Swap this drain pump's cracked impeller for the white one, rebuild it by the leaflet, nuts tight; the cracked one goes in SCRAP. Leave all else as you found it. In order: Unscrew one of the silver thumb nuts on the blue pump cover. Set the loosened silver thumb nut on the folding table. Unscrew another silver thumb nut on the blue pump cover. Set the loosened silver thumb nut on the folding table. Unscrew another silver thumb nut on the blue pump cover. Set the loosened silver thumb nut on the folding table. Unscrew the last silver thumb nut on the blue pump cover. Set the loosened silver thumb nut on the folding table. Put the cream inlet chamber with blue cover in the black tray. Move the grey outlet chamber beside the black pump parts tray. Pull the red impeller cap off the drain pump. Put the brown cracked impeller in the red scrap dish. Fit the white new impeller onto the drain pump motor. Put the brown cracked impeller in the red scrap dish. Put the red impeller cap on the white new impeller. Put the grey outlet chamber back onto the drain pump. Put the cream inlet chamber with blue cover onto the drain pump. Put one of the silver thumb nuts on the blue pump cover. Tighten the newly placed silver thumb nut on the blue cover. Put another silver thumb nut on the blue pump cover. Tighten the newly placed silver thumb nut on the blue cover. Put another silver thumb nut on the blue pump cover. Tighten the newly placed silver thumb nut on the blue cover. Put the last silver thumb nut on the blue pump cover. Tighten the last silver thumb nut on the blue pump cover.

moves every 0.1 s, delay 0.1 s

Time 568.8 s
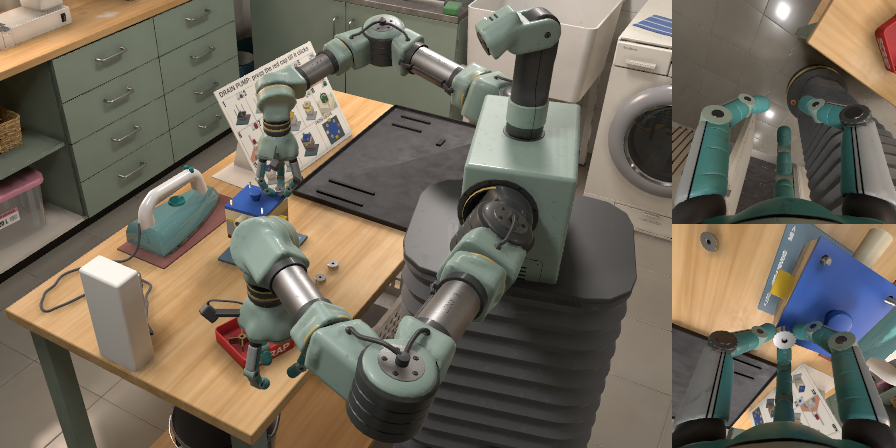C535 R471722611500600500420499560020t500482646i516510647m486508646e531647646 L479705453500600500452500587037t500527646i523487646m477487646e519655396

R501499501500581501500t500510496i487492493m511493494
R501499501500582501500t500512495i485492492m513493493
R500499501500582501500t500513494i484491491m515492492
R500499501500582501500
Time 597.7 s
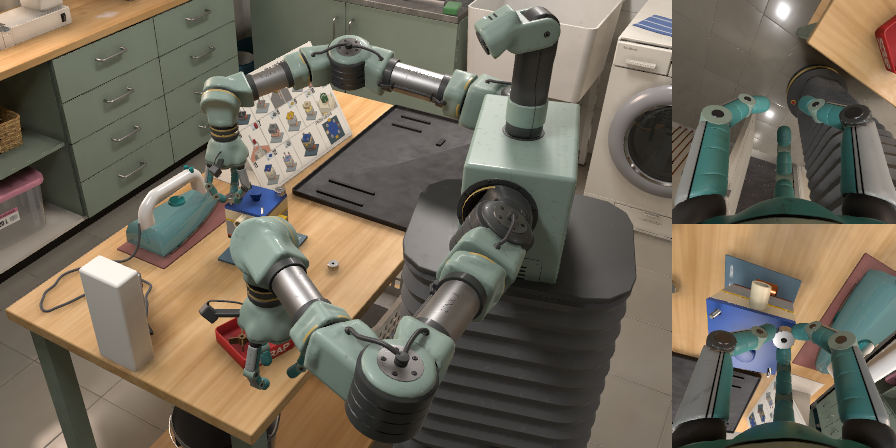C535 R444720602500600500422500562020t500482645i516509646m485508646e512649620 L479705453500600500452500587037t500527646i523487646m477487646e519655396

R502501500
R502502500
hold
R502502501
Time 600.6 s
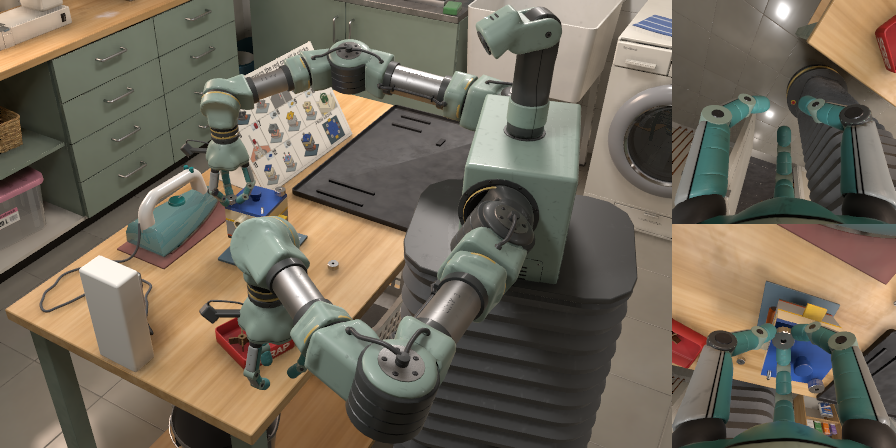C535 R444721601500600500571500571020t500482646i515509645m484508646e512652620 L479705453500600500452500587037t500527646i523487646m477487646e519655396

R501500503501580500500
R501500503500580500500
R501500503500579500500
R501500503500579500500
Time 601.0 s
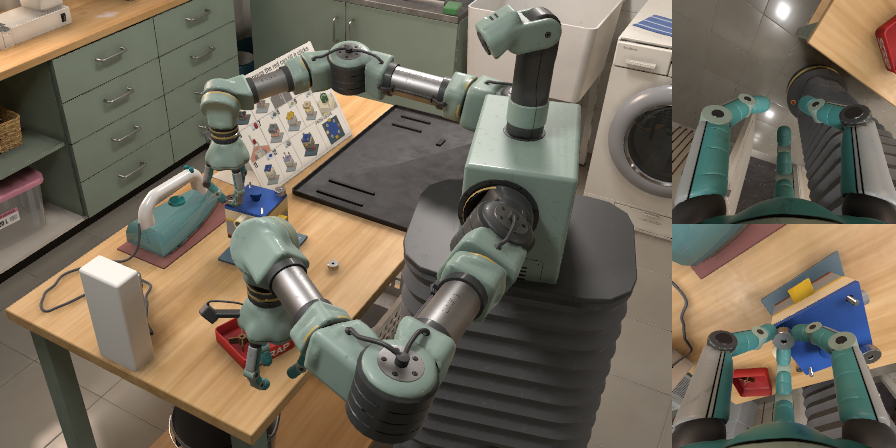C535 R444721601500600499600500495020t500482646i515510645m484509646e512653621 L479705453500600500452500587037t500527646i523487646m477487646e519655396

R502500503500579500500
R502500503501580500500
R502500503501580500500
R502500503500580500500t500510495i487490492
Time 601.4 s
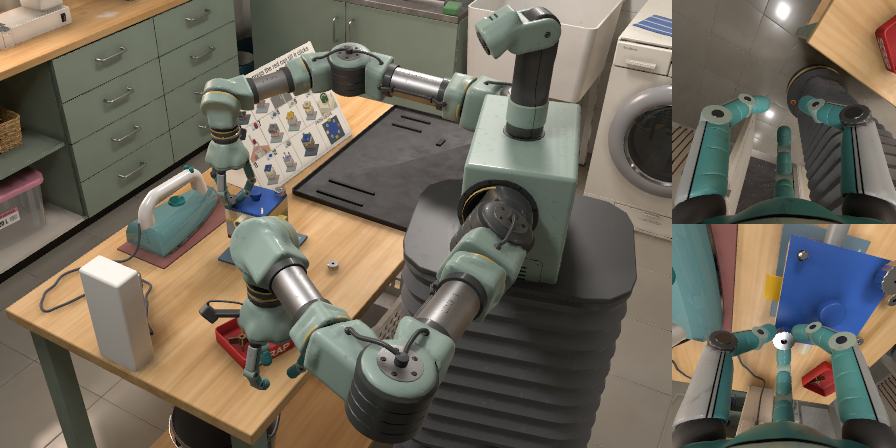C535 R444721601500600499564500423020t500482646i515510645m484509646e512654622 L479705453500600500452500587037t500527646i523487646m477487646e519655396

R502500503500579500500
R502500503500579500500
R502500502500579500500
R503500502500579500500
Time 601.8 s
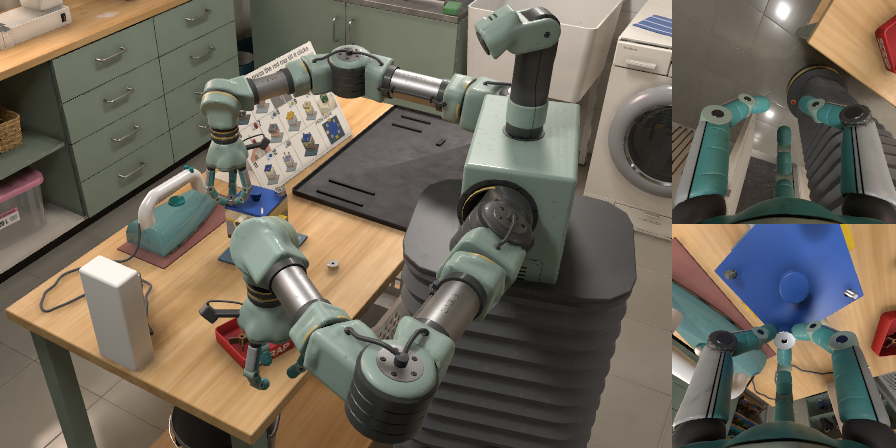C535 R444722601500600500486500401020t500483645i516509645m485509646e512655622 L479705453500600500452500587037t500527646i523487646m477487646e519655396

R503500502500580500500i484492491e499512499
R503500502499578500500
R502500501499568500500
R502500501499554500500t500508497i488494494m511492494
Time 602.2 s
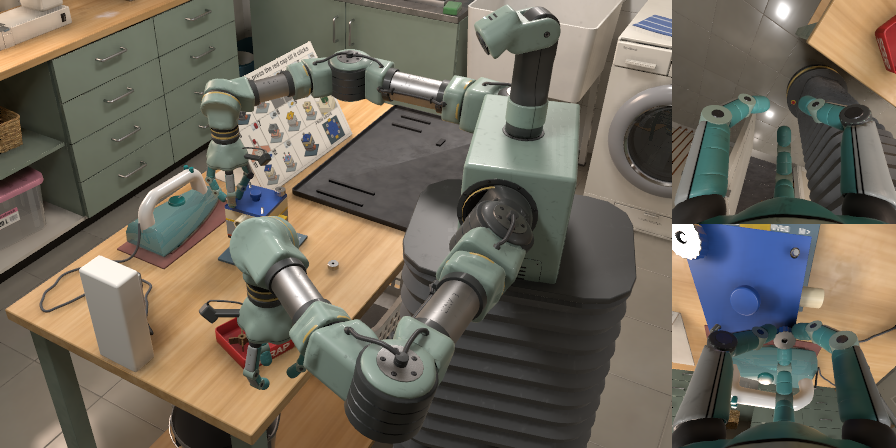C535 R444722601499600500418499443020t500482645i516509645m485509646e512658623 L479705453500600500452500587037t500527646i523487646m477487646e519655396

R502500501500535499500t500503499i496498498m504497498
Rt500499500i501500500m499500500
Rt500498500i501501500m498501500
R502500501500501500500t500497500i502501500m497501500
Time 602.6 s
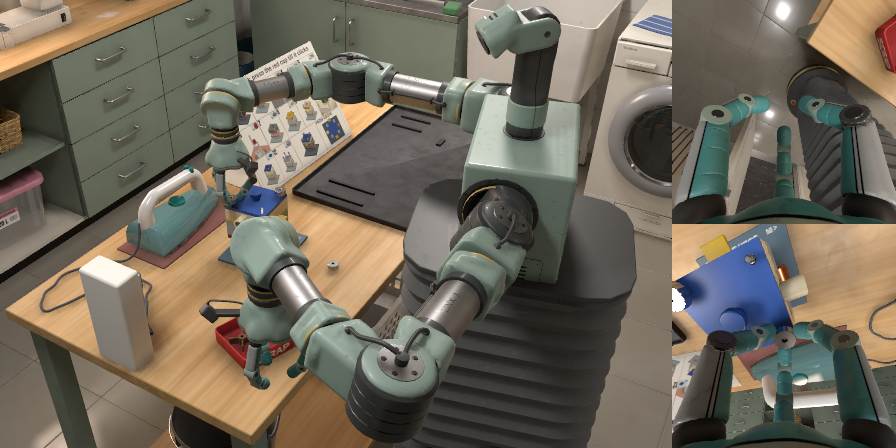C535 R444722602500600500402500478023t500481646i518510646m484510646e512659622 L479705453500600500452500587037t500527646i523487646m477487646e519655396

R502500501500489501500t500496500i503502500m496502500
R502499501500475501500t500497500m497502500
R502498501500455500500i501501500m497502500
R501498501500438500500t500498500m497502500
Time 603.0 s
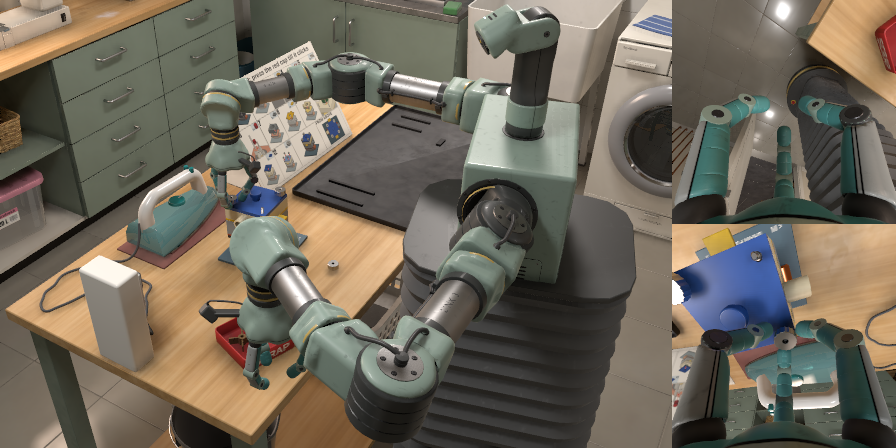C535 R444722602500600500406500466030t500477646i521511646m481512646e513659623 L479705453500600500452500587037t500527646i523487646m477487646e519655396

R501498500500427500500i501501500
R501498500500421500500
R502498501500419500500t500499501i501501501m499500500
R502499501500418500500t500499501
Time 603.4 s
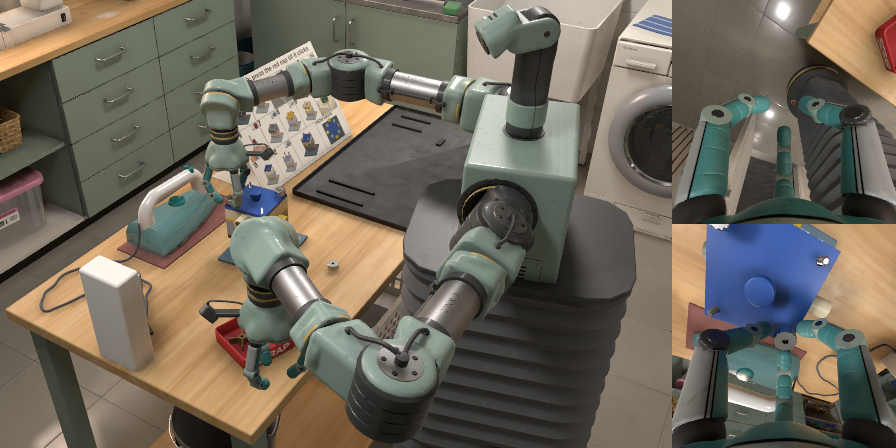C535 R444722602500600500454500411034t500476646i522512646m478513646e512657622 L479705453500600500452500587037t500527646i523487646m477487646e519655396

R502499501500418500500
R502499501500418501500
R502498501500419501500
R502498500500419500500
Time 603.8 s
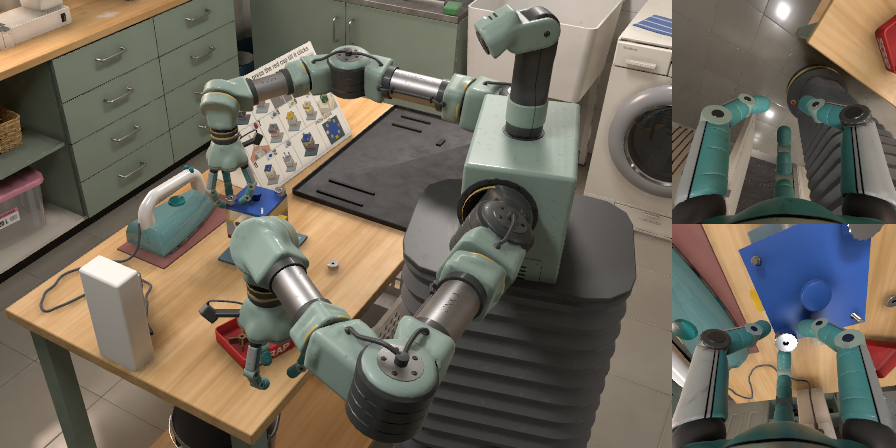C535 R444722602500600500538500408035t500475647i522513647m478513646e512655621 L479705453500600500452500587037t500527646i523487646m477487646e519655396

R502499500500418500500
R502500501500418500500
R502500501500418500500
R502498501500418501500i501500500
